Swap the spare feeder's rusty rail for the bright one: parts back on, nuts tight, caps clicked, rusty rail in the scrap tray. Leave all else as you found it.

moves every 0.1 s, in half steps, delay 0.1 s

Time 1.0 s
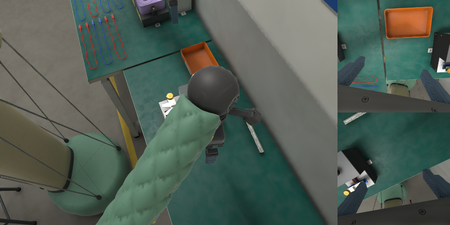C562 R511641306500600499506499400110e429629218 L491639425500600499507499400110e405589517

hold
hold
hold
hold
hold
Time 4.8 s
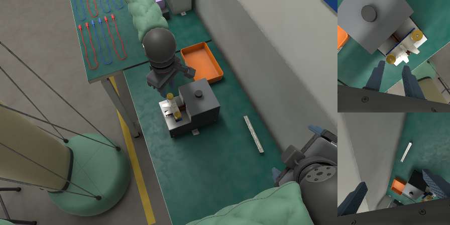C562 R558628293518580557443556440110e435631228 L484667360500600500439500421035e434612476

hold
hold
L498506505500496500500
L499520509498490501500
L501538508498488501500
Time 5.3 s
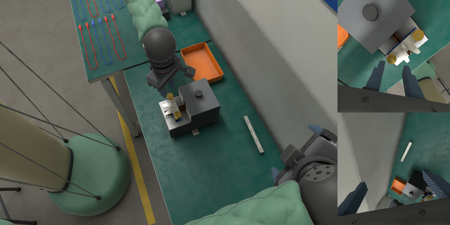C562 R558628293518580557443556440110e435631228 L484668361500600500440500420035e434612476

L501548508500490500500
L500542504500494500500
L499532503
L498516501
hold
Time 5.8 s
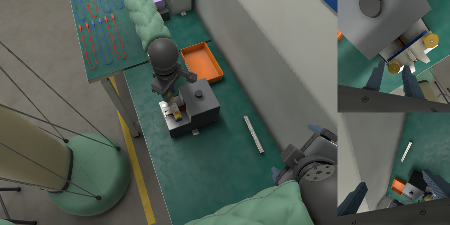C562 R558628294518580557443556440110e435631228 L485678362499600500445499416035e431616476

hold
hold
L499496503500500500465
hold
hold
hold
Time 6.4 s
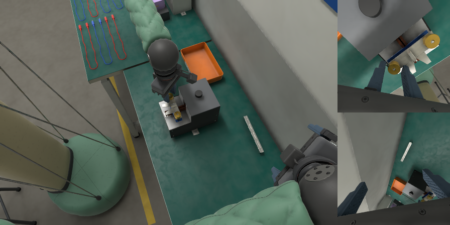C562 R558628294518580557443556440110e435631228 L485678362499600500445499416024e431616476

hold
hold
L498498501499484498500
L498498501499458498500e486526487
L496498502500430500500
L496498502500406500500
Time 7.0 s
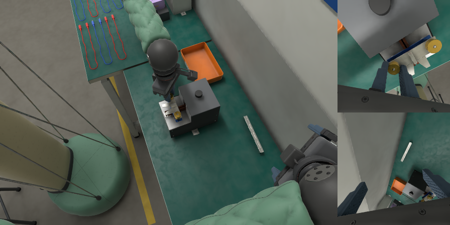C562 R558628294518580557443556440110e435631228 L485678361500600500461500408023e430618476

L496498502500392500500e470552476
L496498502500390500500
L496498502500390500500e467556468
L496498502500390500500
L497498503500392500500e464556461
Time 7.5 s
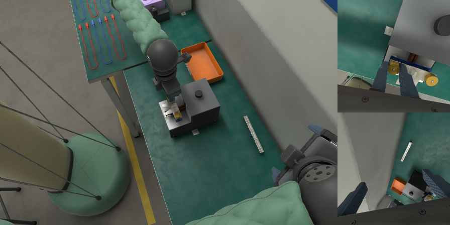C562 R558628293518580557443556440110e435631228 L485678361500600500553500415022e421631471

L497498503500390500500
L497498503500388500500e460558452
L497498503500392500500
L496498502500394500500e459556444
L497498503500390500500
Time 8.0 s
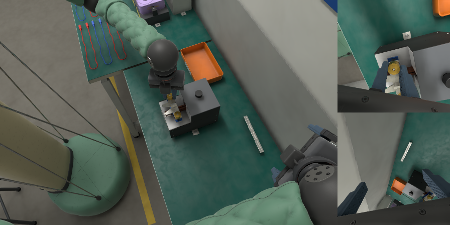C562 R558628293518580557443556440110e435631228 L485678361500600500600500495022e410645462

L496498502500390500500e455556430
L497498503500390500500
L496498502500392500500e456550421
L497498503500396500500e470536439
L496498502500402500500e485520459
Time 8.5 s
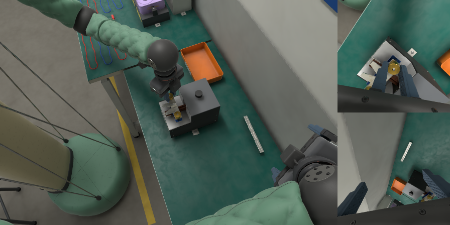C562 R558628293518580557443556440110e435631228 L485678361500600500560500580022e397659445

L497498503500400500500e498506479
L497498503500402500500e508498492
L495498504500400500500e513494501
L497498503500402500500e515494505
L497498503500400500500e508498494
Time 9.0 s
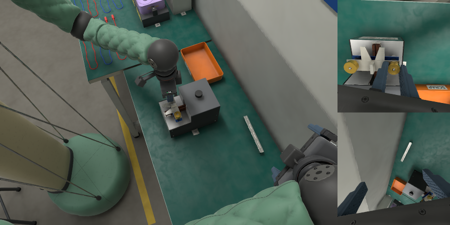C562 R558628294518580557443556440110e435631229 L485678361500600500476500597022e394662441

L496498502500402500500e507500491
L496498502500402500500e508498494
L496498502500402500500e509498496
L496498502500406500500e508500492
L496498502500418500500e515492505
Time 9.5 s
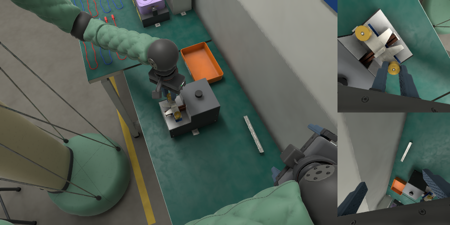C562 R558628294518580557443556440110e435631228 L485678361500600500410500543022e394662441

L496498502500442500500e521486515
L496498502500472500500
hold
hold
L498498501500500500500
hold
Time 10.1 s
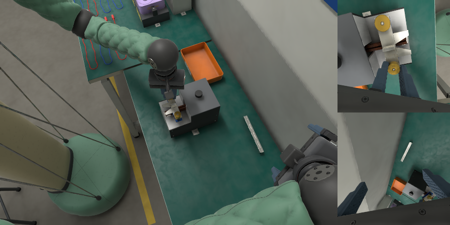C562 R558628294518580557443556440110e435631228 L485678361500600500400500510022e395661443

hold
hold
L498498501500502500513
hold
L498498501500500500500
hold
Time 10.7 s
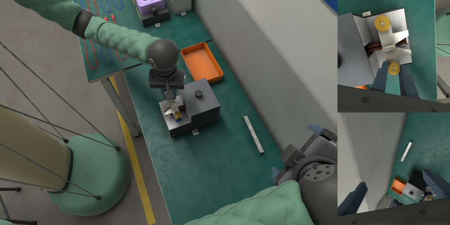C562 R558628294518580557443556440110e435631228 L485678361500600500401500510031e395661443

L496496502500502500500
L497496503500526500500e539468540
L497496503500554500500e574430588
L499496507500582500500e584416595
L498498505498604501500
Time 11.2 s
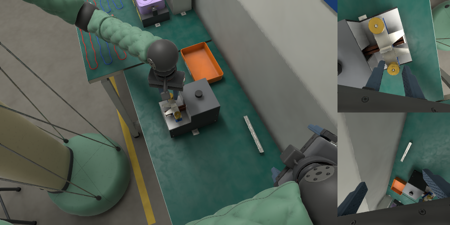C562 R558628293518580557443556440110e435631228 L485678361500600500404500527035e402655451

L499498503498616501500
L498496501498616501500
L497494499498614501500
L498496501498616501500
L499496503498612501500
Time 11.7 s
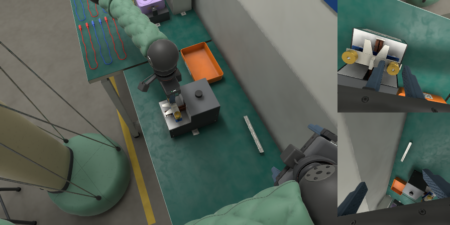C562 R558628293518580557443556440110e435631228 L485678362500600500470499595035e417637467

L498496505500616500500
L497496503500616500500
L498498501498614501500
L497496499498614501500
L498496501498614501500
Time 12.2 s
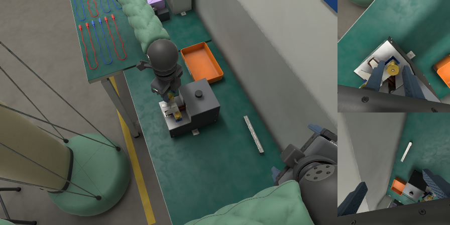C562 R558628294518580557443556440110e435631228 L485678362500600501566500575035e427622474

L499496503500614500500
L497498503500614500500e532458504
L496496502500616500500
L496498502498616501500
L500496500498616501500
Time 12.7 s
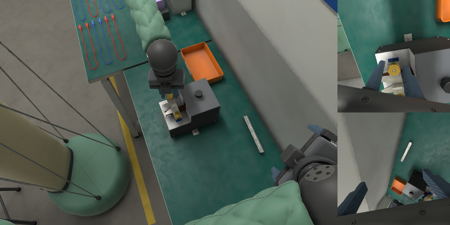C562 R558628294518580557443556440110e435631228 L485678362500600501599500484035e435610477

L498498501500614500500
L498496501500614500500
L496496502500616500500
L498496501500614500500
L498496501500616500500
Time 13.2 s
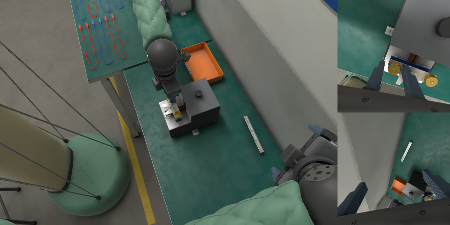C562 R558628294518580557443556440110e435631228 L485678362501600500537500407035e443597478

L498496501501602502500
L499498503500584500500
L497498503500554500500
L496498502500522500500
hold
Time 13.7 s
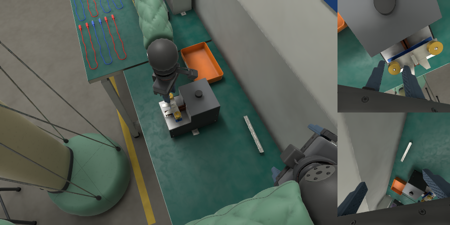C562 R558628294518580557443556440110e435631228 L485678362500600500458500409035e448588478

L498496501
hold
hold
L499498503500500500465
hold
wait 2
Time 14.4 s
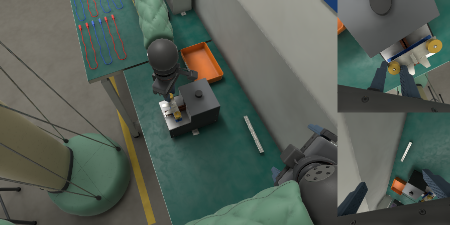C562 R558628293518580557443556440110e435631228 L485678361500600500456500410023e448588477

L497496503500490500500
L497496503500464500500
L497496503500434500500
L497496503500410500500
L497496503500396500500
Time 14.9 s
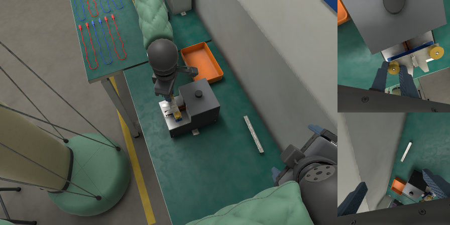C562 R558628293518580557443556440110e435631228 L485678361500600500479500402023e446590478

L497496503500392500500
L497496503500390500500
L497496503500390500500
L497496503500390500500
L497496503500392500500
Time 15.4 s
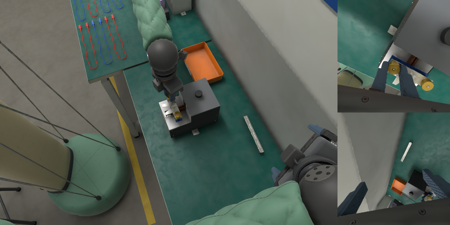C562 R558628293518580557443556440110e435631228 L485678361500600500567500426023e440601478

L497496503500390500500
L497496503500388500500
L497496503500388500500
L497496503500390500500
L497496503500392500500
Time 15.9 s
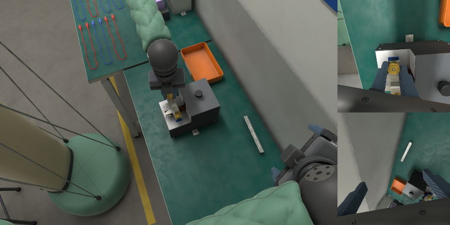C562 R558628293518580557443556440110e435631228 L485678361500600500599500514023e434613477

L497496503500390500500e468554477
L495496504500390500500
L495496504500390500500
L495496504501390502500
L495496504501390502500
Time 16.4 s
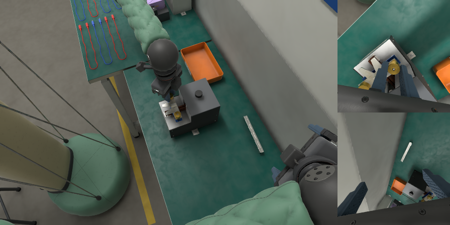C562 R558628293518580557443556440110e435631228 L485678361500600500544500590023e425626473

L495496504500390500500
L495496504500390500500
L497496503500388500500e462560455
L497496503500388500500
L496496502500392500500
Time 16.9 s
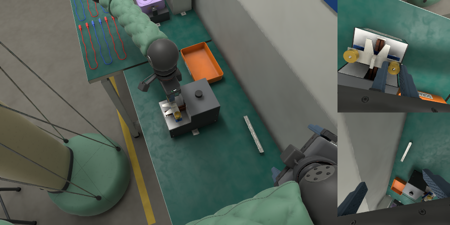C562 R558628293518580557443556440110e435631228 L485678361500600500450500587023e414639466

L496496502500392500500
L497496503500398500500e469542452
L497496503498410501500e495512483
L497496503500434500500e517484508
L497496503500464500500
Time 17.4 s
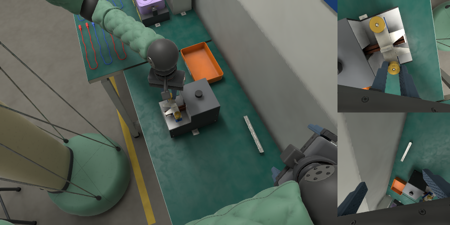C562 R558628293518580557443556440110e435631228 L485678362500600500401500514023e405650457

hold
hold
hold
L498498501500500500500
hold
hold
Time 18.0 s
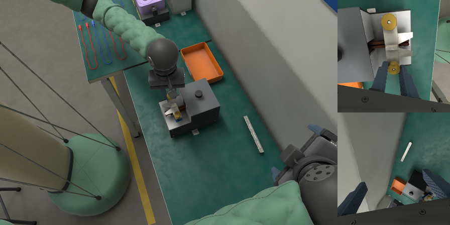C562 R558628294518580557443556440110e435631228 L485678362500600499400500497023e406649458

hold
L498498501500500500512
hold
hold
L496496502
L496496502500508500500
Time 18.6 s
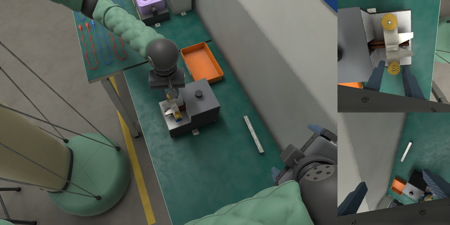C562 R558628294518580557443556440110e435631228 L485678361500600500400500497035e406649458

L496496502500536500500e541458530
L497496503500566500500e560434549
L501494506500594500500
L497498503500612500500
L499496503500620500500
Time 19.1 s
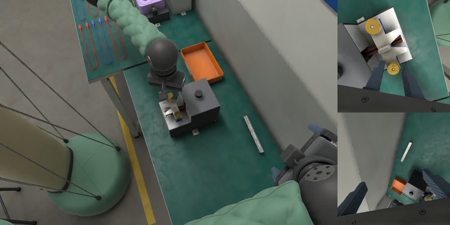C562 R558628294518580557443556440110e435630228 L485678362500600500408500538035e415639466

L497496503498622501500
L498496501498620501500
L498496501500620500500
L498496501500620500500
L496496502498622501500
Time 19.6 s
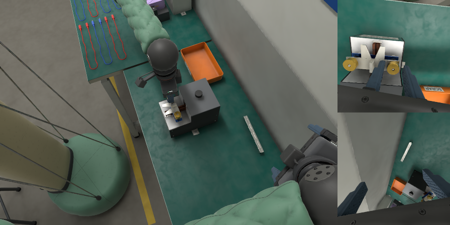C562 R558628293518580557443556440110e435631228 L485678362500600500490500600035e426623474

L497496503498622501500
L499496503500622500500
L498496501500620500500
L498496501500622500500
L498498501498622501500
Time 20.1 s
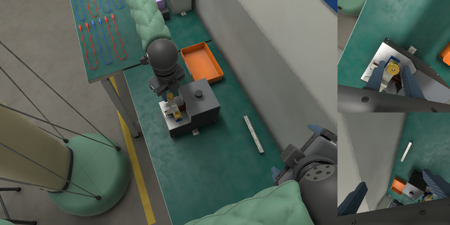C562 R558628294518580557443556440110e435631228 L485678362500600501583500555035e435609477

L498498501498622501500
L496496502500622500500
L496496502500624500500
L498496501500622500500
L499498503500620500500
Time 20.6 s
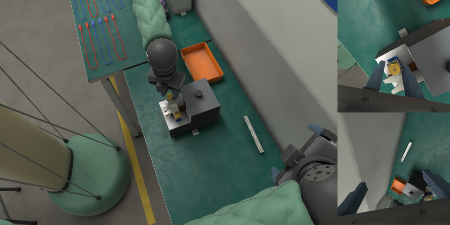C562 R558628294518580557443556440110e435631228 L485678362500600500587500451035e443597478

L498496501500618500500
L498496501500622500500
L498496501501620502500
L496498502501616502500
L497498503500602500500
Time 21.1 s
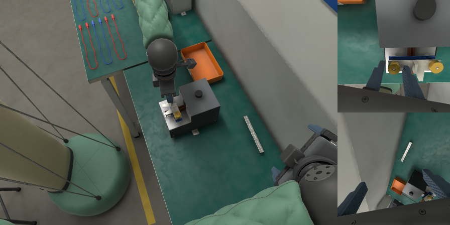C562 R558628294518580557443556440110e435631228 L485678362500600500498500400035e449585477

L497496503500582500500
L499496503500546500500
hold
L496498502500502500500
hold
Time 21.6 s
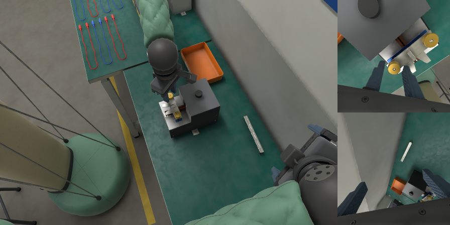C562 R558628294518580557443556440110e435631228 L485678362500600500443500418035e452579476

L496498502500500500465
hold
hold
hold
L499498503500494500500
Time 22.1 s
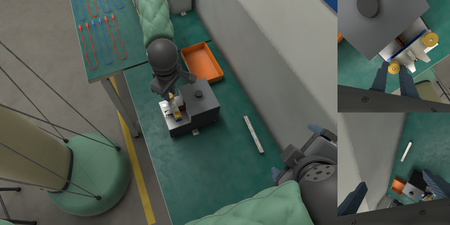C562 R558628293518580557443556440110e435631228 L485678362500600500443500418022e452579476

L499498503500468500500
L499498503500440500500
L499498503500414500500
L499498503500398500500e487536499
L499498503500394500500
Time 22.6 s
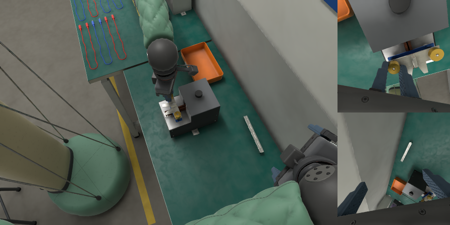C562 R558628293518580557443556440110e435631228 L485678361500600500486500401022e450583477

L499498503500390500500
L499498503500390500500
L499496503500392500500
L500496504500390500500
L498496505500392500500
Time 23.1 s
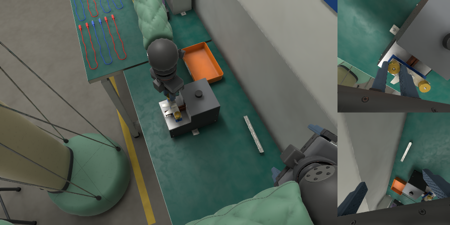C562 R558628293518580557443556440110e435631228 L485678361500600500574500433022e445593478

L498496505502390499500
R497496503 L498496505502390499500
L498496505500390500500
L498496505500390500500
L496496506502392499500
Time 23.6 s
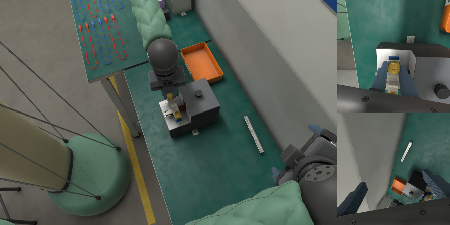C562 R558628294518580557443556440110e435631228 L485678361500600499597500524022e438604478

L496496506503390501500
L495496504501390502500
L495496504501390502500
L495496504500392500500
L495496504500390500500
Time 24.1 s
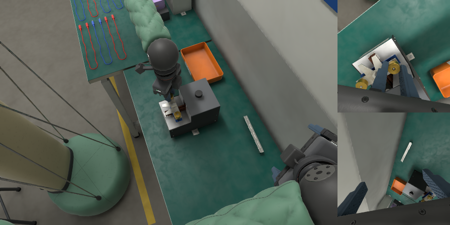C562 R558628294518580557443556440110e435631228 L485678361500600500534500594022e431616476

L495496504501392502500e477544477
L495496504501390502500
L494496502501392502500
L494496502500392500500
L494496502500392500500
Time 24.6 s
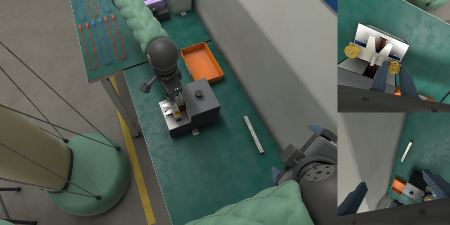C562 R558628294518580557443556440110e435631228 L485678362500600500442500582022e422629472

L494496502500394500500e472546464
L496496502500408500500e492518482
L496496502500426500500
L496496502500458500500
hold
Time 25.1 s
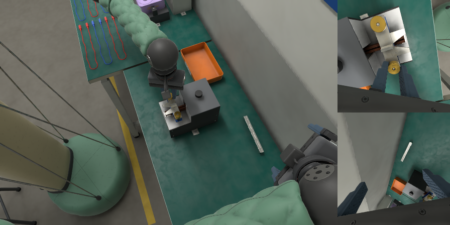C562 R558628294518580557443556440110e435631228 L485678362500600500401500515022e416637467

hold
L496496502500500500513
hold
hold
hold
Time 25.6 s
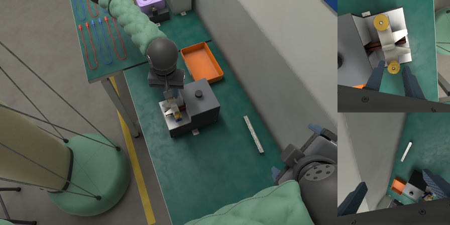C562 R558628294518580557443556440110e435631228 L485677362500600500401500512035e415638466

L498498501
L498498501498520501500e517484504
L498498501498550501500
L499496503500582500500
L499496503500604500500
L498496501500614500500
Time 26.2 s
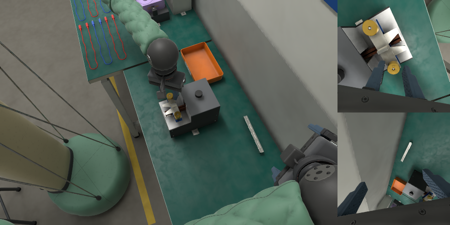C562 R558628294518580557443556440110e435630228 L485678362500600500410500544035e419633469

L496498502500618500500
L496498502498618501500
L498496501498618501500
L498496501500618500500
L498496501500618500500
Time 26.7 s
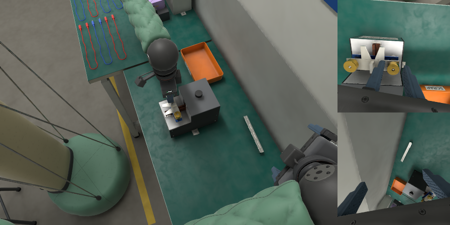C562 R558628294518580557443556440110e435631228 L485678362500600500493500600035e429619475

L498496501500618500500
L499496503498618501500
L496498502498618501500
L496498502500618500500
L498496501500622500500
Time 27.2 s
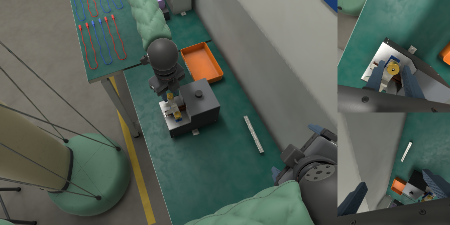C562 R558628294518580557443556440110e435631228 L485678362500600500583500555035e438606478

L498496501500620500500
L498496501500620500500
L498498501500620500500e532452493
L498498501500618500500
L498496501501620502500
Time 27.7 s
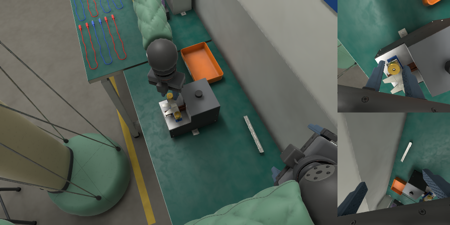C562 R558628294518580557443556440110e435631228 L485678361501600500588499453035e445593478

L496496502501618502500
L496496502498620501500
L497498503498620501500
L499498503500618500500
L498498501500610500500
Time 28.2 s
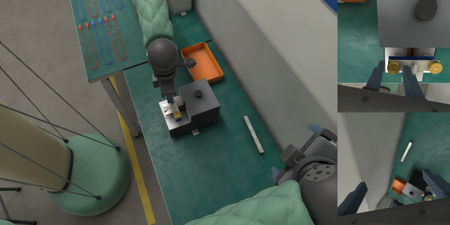C562 R558628294518580557443556440110e435631228 L485678361500600499501499400035e451582477

L498496501500594500500
L498496501500564500500
L496498502500530500500
L496498502e507496491
hold
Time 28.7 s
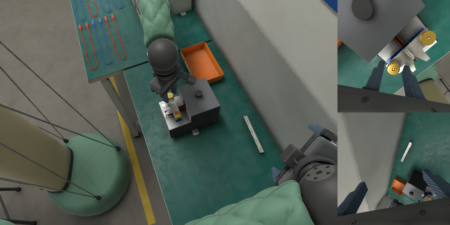C562 R558628294518580557443556440110e435631228 L485678361500600500437500422035e454575475

hold
hold
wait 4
L497498499500500500465
hold
hold
